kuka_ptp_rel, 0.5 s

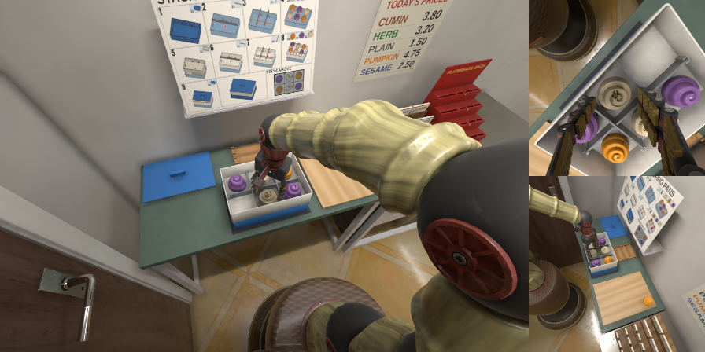R joints -21 -12 31 110 3 48 46, 433 165 132, 4 6 -100, 47 88 7, 69. Torso joints 60. Base. Camera 46 191 771, 57 -2 -82, -3 -100 0

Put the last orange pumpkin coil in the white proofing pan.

PTP_REL {A1 0.00, A2 -0.51, A3 -0.87, A4 -0.32, A5 -0.08, A6 1.71, A7 0.13}
